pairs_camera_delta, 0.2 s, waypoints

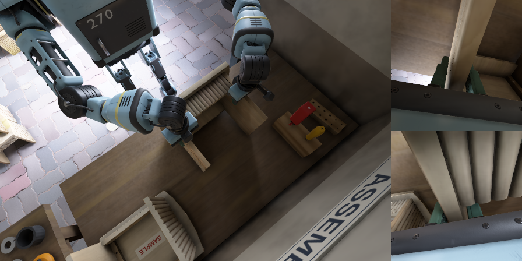R -37 35 723, 12 41 91, 78 -61 17, 27. L 167 -122 764, 0 27 96, -78 60 -17, 29. Base. Camera 880, -6 -33 -94

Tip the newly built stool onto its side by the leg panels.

R: position x=-2 y=+0 z=+3 rotation rx=-0.1 ry=-0.1 rz=-0.1 grip=+22 | L: position x=+0 y=-1 z=+2 rotation rx=-0.2 ry=-0.2 rz=-0.3 grip=+21 | base forward=+0 left=+0 turn_left=+0.0
